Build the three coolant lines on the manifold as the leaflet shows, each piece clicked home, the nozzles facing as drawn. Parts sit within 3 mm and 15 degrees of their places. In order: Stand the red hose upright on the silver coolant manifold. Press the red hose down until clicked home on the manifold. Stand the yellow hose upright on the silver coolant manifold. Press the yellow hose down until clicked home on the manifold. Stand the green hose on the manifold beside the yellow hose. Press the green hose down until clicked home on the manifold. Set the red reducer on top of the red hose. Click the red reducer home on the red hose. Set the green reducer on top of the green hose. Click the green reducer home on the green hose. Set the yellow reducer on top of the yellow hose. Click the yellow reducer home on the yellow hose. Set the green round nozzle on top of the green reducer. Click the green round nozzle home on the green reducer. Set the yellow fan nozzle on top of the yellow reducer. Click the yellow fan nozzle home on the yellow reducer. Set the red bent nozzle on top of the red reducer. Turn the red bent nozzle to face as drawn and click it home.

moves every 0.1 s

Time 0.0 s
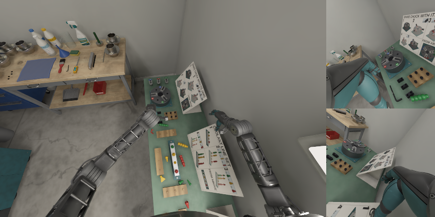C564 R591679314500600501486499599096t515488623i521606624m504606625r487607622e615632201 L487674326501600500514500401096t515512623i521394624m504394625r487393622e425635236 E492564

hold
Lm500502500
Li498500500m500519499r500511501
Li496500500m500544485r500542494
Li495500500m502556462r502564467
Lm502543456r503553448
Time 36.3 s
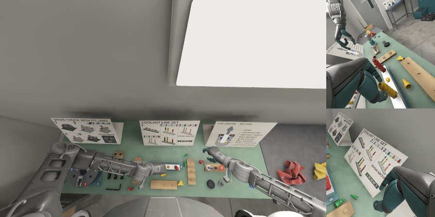C569 R570699242482598490453500588018t515524624i515570625m507544574r490540566e636585187 L493716221500600500400500501014t515474624i515432625m507457574r490460566e392624244 E500569

Lt500498500
Lt500493499i501507499m500499499r500500499
Lt500498499i501502499m500499500r500500499
Lt500491498i501508498m500500498r500500498
Lt500498501i500501501m499500501r500500501
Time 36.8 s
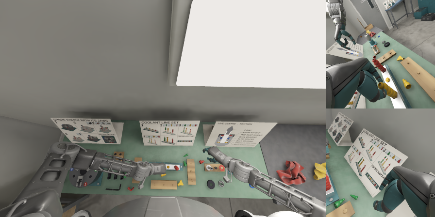C569 R570699242482598490453500588018t515524624i515570625m507544574r490540566e636585187 L493716221500600500400500501005t515467623i516438624m507457573r490460565e392624244 E500569

Li499500501
Lt500498500i500501500m500500501r500500501
Lt500497498i500503498m500500499r500500498
Lt501493498i501507498m500500498
Lm500500497r500500497
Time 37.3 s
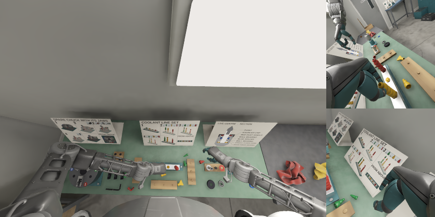C569 R570699242482598490453500588018t515523624i515570625m507544574r490540566e636585187 L493716221500600500400500501004t515466624i516438624m506456573r490460564e392624244 E500569

Lt500494499
hold
Lt500493498i500506499m500500499
L500501500t501491497i501507498m500500499
L499504500t501490497i501509498m500500498r500499499
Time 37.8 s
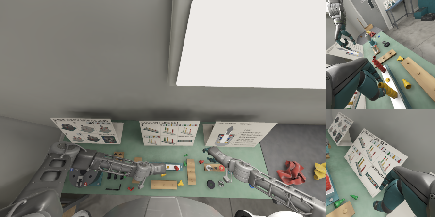C569 R570699242482598490453500588018t515524624i515570625m507544574r490540566e636585187 L493716221500600500400500501003t515466624i516439625m506456570r490460563e392624244 E500569

L498507500
L497510500
L496513500t501494499i501505499
L495517500
L494519501
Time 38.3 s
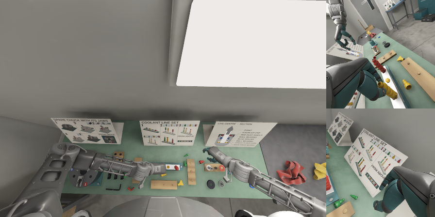C569 R569699242482598490453500588018t515524624i515570625m507544574r490540566e636585187 L493717221501600500400501501005t515467624i516438625m506456569r490459562e392625243 E500569

L493519501
hold
L497506500t500491497i501513496m500500501
Lt500491497i502514496
Lt500490497i502515496m500500499
Lt500495499i501508499m500500499
Lt500500501i500499500
Lt500502500i500498500
